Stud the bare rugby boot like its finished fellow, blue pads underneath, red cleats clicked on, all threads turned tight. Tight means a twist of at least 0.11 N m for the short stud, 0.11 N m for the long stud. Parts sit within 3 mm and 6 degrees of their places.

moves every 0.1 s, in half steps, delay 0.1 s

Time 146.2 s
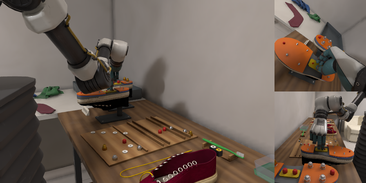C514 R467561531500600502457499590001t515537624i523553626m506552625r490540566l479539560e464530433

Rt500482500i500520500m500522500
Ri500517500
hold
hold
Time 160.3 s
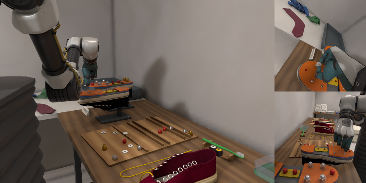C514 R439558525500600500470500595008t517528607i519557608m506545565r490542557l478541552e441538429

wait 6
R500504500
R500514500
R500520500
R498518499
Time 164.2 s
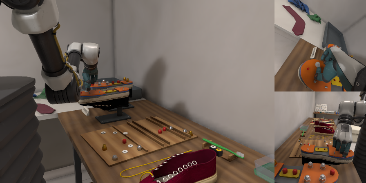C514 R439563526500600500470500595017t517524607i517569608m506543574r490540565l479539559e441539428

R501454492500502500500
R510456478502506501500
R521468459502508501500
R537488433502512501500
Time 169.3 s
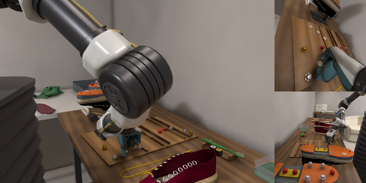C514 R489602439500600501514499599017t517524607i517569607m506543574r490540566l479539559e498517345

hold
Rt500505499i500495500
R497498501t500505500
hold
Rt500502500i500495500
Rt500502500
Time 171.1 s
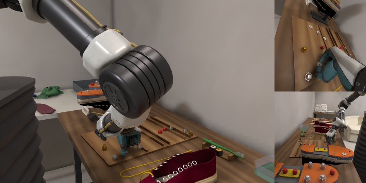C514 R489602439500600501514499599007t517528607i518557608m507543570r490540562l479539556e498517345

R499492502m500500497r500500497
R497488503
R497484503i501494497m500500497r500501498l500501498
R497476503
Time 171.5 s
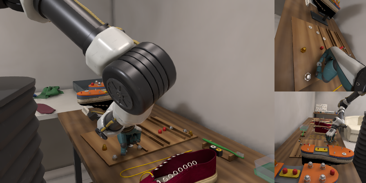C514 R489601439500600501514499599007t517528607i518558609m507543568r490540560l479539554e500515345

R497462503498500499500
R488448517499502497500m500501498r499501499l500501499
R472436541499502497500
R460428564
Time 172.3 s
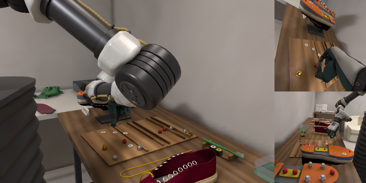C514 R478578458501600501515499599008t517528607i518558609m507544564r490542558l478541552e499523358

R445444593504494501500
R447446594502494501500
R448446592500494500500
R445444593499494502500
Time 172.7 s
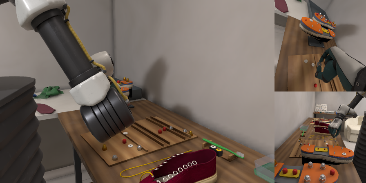C514 R467567477500600502511498599008t517528607i518558609m507544564r490542558l478541552e476545377

R443446592
R443448592500496500500
R443448592500496500500
R444452590498496499500
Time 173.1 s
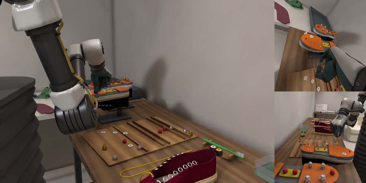C514 R456557496499600501508499600008t517528607i518558609m507544564r490542558l478541552e453549403

R445458587499496497500t499502499i501493496r500501499
R452474574499496497500
R462496557
R477518534500498500500
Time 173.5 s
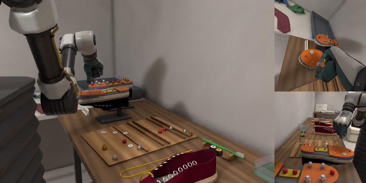C514 R447552510500600500505500600008t517528607i518557609m507544564r490542557l478541552e441545418

R490532516
R497530503
hold
hold
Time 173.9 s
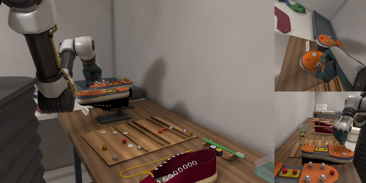C514 R445558514500600500505500600008t517528607i518557609m507544564r490543557l478541552e438544419

hold
R497498497
hold
hold
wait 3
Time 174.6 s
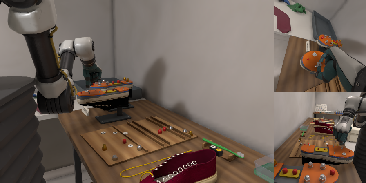C514 R445558514500600500505500600008t517528607i518557609m507544564r490543557l478541552e438544419

R501506498
R501516498
R501522498
R499518497
R499514497
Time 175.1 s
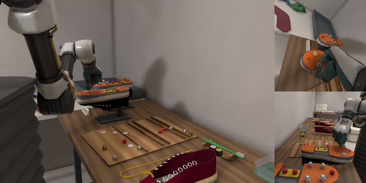C514 R445561514500600500505500600008t517528607i518557609m507544564r490543557l478541552e439545418

R499508497
R498506499
R498504499
hold
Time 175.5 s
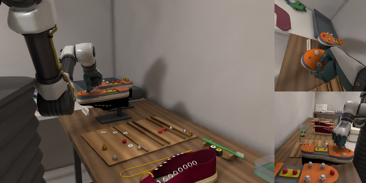C514 R445564514500600500505500600008t517528608i518557608m507544564r490543557l478541552e439545417

hold
hold
hold
R499496497
R499496496
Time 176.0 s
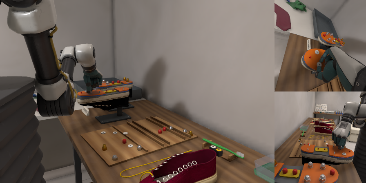C514 R445564514500600500505500600008t517528608i518557608m507544564r490543557l478541552e439545416

hold
hold
hold
R499500497
R499502497
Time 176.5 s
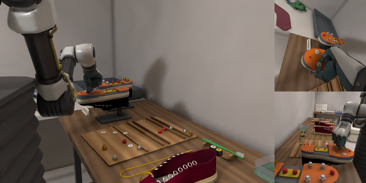C514 R445564514500600500505500600008t517528608i518557608m507544564r490543557l478541552e439545416

R499504497
R499506497
hold
hold
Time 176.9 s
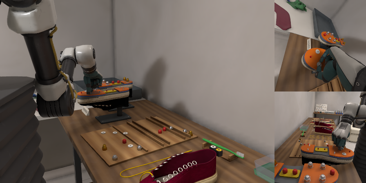C514 R445565514500600500505500600008t517528607i518557608m507544564r490543557l478541552e439546416

Ri501495497
Rt500501500i501498499
Rt500499500i500501500
R499498497t500496500i500503500
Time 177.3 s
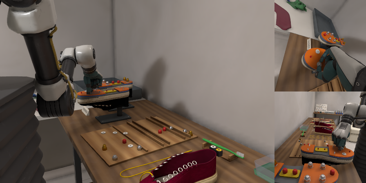C514 R446566514500600500505500600008t517528607i519557609m507544564r490543557l478541552e439546416

Rt499494500i499505500
Rt499493499i498514499m500499505r500498503l500500502
Rt500496499i498515499m500499507r500498504l500499503
Rt500501500i498513499m500499507r500499503
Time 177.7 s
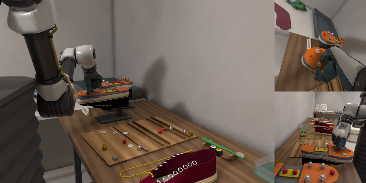C514 R446566513500600500505500600018t517522607i517566608m507544567r490541559l478541553e439546416

Rt500503500i499502500m500500505r500500502l501498503
Rt500503500i500497500m500500503r500500502l501498503
R497492497m500501502l501499503
R497488497i500497500r500500502
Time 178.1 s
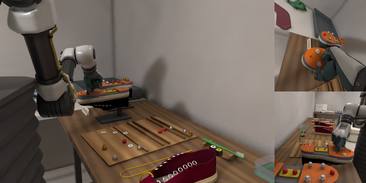C514 R445566513500600500505500600018t517524607i517571607m507543573r490541563l479538557e439546416

R498482499r500500502
R498478499r500500502l500501501
R499474497r500500502
R499468496m500500501l500501501
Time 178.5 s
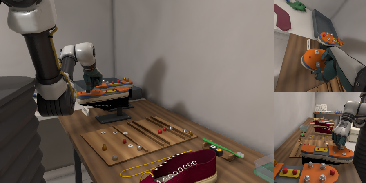C514 R445563513500600500505500600017t517524606i517570607m507544574r490541565l479539559e439545416

R503464491
R515474471503502499500
R525492449504502499500
R537516426504504499500
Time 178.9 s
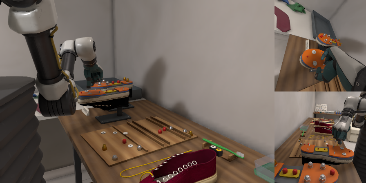C514 R448558508500600501506499600017t517524606i517570607m507544575r490541566l479539559e442547413

R547534413504504501500
R546556415
R540574425500500500500
R533588438498500499500
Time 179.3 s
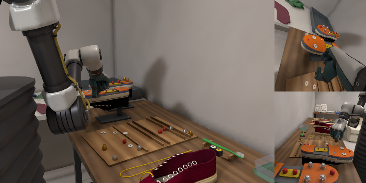C514 R458569492500600503507497600017t517524606i517570607m507544575r490541566l479539559e455551393

R529596444496498499500
R525596456496498499500
R520594463496498501500
R513574477
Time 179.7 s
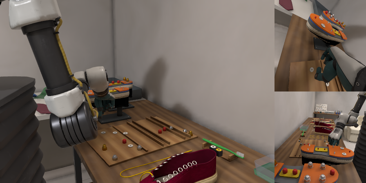C514 R463588482500600501506499600017t517524606i517570607m507544575r490541566l479539559e462550379

R506554489
R501528498
hold
hold
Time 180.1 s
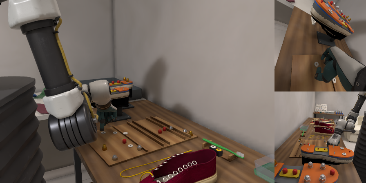C514 R464596481500600500506500600017t517524606i517569607m507544575r490541566l479539559e461550377

hold
hold
hold
R497498501
hold
R497498501
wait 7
R497508503
R496518505
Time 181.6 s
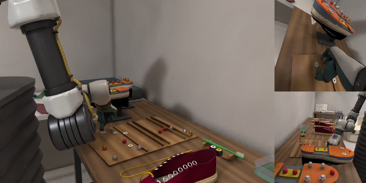C514 R464597481500600500506500600017t517524606i517569607m507544575r490541566l479539559e461550377

R497522503
R497520501
R500516500
R500512500
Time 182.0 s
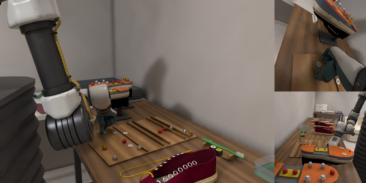C514 R464601482500600500506500600017t517524606i517569607m507544575r490541566l479539559e459551378

R500506500
R497502501
hold
hold
R498498499
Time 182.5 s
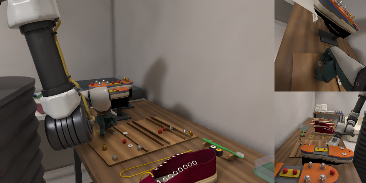C514 R464602482500600500506500600017t517524606i517569608m507544575r490541566l479539559e459551378

hold
Ri500500501
hold
hold
R499500497
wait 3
Rt501505500i501495500
hold
Ri501495500
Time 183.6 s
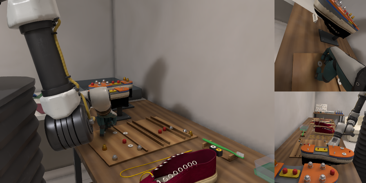C514 R464602482500600501506499600014t517526607i518567608m507544575r490541566l479539559e459551378

Ri500495500
Rt500501500i500495500
Rt499497500i500495500
Ri501496501
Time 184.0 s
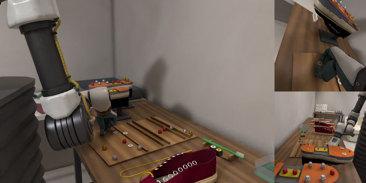C514 R464602481500600500506500600008t518530606i518561607m507544575r490541566l479539559e459551378

Rt500497500i501496500
Ri500496500
Ri500495500
Ri499500500
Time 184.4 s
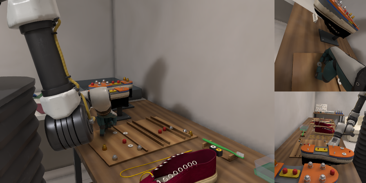C514 R464602482500600500506500600009t517526606i519557607m507544575r490541566l479539559e459551378

Rt500503499i500499499m500500499l500500499
Rt500505498i500498498m500500497r500500497l500500497
Rl501500497
Rm500500497r500500497
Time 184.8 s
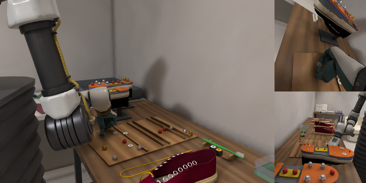C514 R464602481500600500506500600008t517528606i518558607m507544573r490541564l478539558e459551378

R499498502m500500497r500500497l501501498
R499496502t500502499m500500497l500500498
R499492502
R497488501m500500497r500500497l500500498
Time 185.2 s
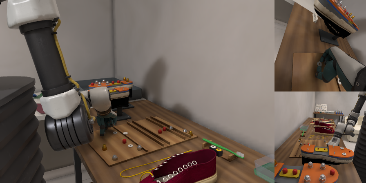C514 R464602481500600500506500600008t517529607i518558608m507544570r490541561l479540555e459551378

R497484501i501495498m500500497
R497476501501502498500
R497462503499506497500m500500497r500501499l500501499
R493444512500520494500
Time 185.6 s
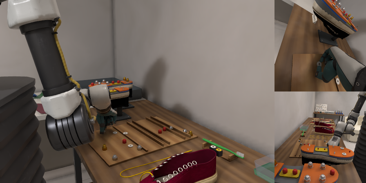C514 R464599482500600500507500600007t517529607i518558608m507544566r490540559l479540553e459551378

R487428529502540490500
R481416546500556487500r500501499
R480406556498564487500
R481404559497558490500
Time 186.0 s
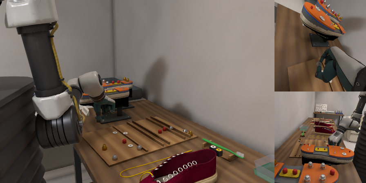C514 R462584488507600500535498594007t517529607i518558608m507544564r490542558l478541553e443553390

R480402561496548492500
R479406563496528492500
R472412566498506493500
R469422574502482501500
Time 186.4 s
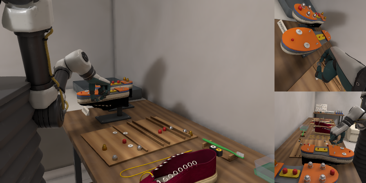C514 R458566501511599495560497580007t517529607i518558608m507544564r490542557l478541553e432547411

R473436582505460510500
R479450588504444518500
R478462590503436520500
R479476582503442516500
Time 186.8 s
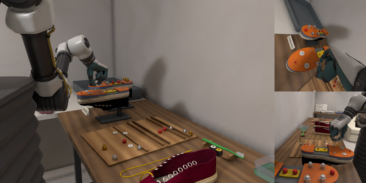C514 R453554518504600499535499594007t517529607i518558608m507544564r490542557l478541553e438540426

R480496567502454507500
R484516543502468501500
R489530519502482501500
R494528504
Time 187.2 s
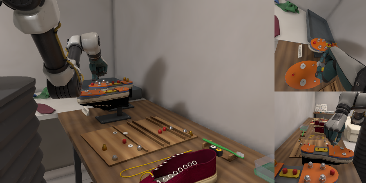C514 R449555530500600500506500600007t517529607i518558608m507544564r490542557l478541553e441535432

hold
R499502497501500498500
hold
hold
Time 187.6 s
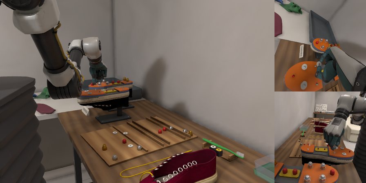C514 R449558531500600500505500600007t517529607i518558608m507544564r490542557l478541553e441536432

hold
R499496497
hold
R499494496
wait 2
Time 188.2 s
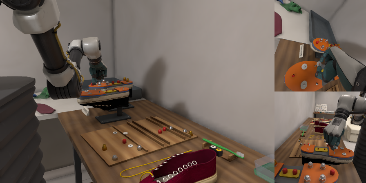C514 R449558530500600500505500600007t517529607i518558608m507544564r490542557l478541553e441536432

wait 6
R498506499
R500516500
R501520498
R501518498
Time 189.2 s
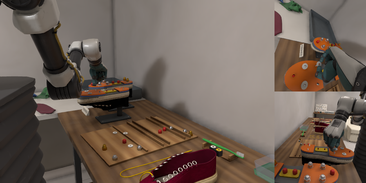C514 R450561531500600500505500600007t517529607i518558608m507544564r490542557l478541553e441536431

R499514497
R499510497
R498504499
R498502499
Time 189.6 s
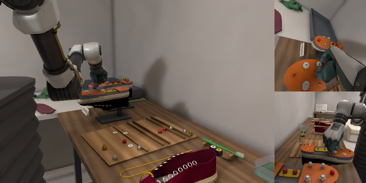C514 R450564531500600500505500600007t517529607i519558608m507544564r490542557l478541553e441537430

hold
hold
R499498497
hold
hold
